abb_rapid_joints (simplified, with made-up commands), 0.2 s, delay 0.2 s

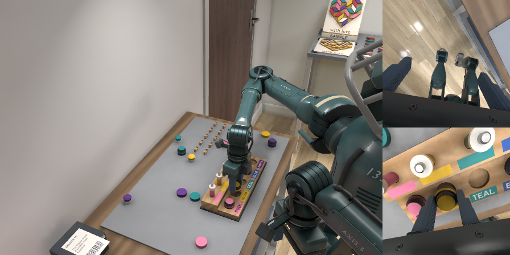R joints 103 79 -115 135 -97 80 -72, 308 -295 64, 0 0 -100, -79 -62 0, 34. L joints 117 43 -88 111 116 -101 71, 376 153 287, 0 0 -100, 0 -100 0, 110. Torso joints 383. Base. Camera 678 528 913, -21 -80 -56, -96 27 -3
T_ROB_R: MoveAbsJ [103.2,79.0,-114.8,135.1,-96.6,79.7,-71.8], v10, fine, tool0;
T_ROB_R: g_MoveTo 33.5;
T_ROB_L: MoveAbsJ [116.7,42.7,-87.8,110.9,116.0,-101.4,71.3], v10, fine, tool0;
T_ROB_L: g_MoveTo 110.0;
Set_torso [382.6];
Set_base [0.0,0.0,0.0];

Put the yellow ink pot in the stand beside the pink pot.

T_ROB_R: MoveAbsJ [104.2,77.7,-120.3,134.3,-99.3,76.0,-71.1], v150, fine, tool0;
T_ROB_R: g_MoveTo 0.0;
Set_base [-0.1,-0.2,0.0];
